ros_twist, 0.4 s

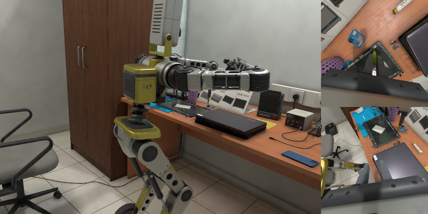R 379 -54 997, 0 71 -71, 100 0 0, 30. L 584 238 862, -1 3 -100, -64 -77 -1, 10. Base. Camera -632 -1185 1320, 48 83 -29, 87 -49 4

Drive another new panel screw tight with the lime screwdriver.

right_twist: {linear: {x: 0.000, y: 0.000, z: 0.000}, angular: {x: 0.00, y: 0.00, z: 0.00}}
right_gripper: {position: 0.030}
left_twist: {linear: {x: -0.001, y: -0.001, z: -0.014}, angular: {x: 0.00, y: 0.00, z: 0.00}}
left_gripper: {position: 0.000}
cmd_vel: {linear: {x: 0.000, y: 0.000}, angular: {z: 0.000}}
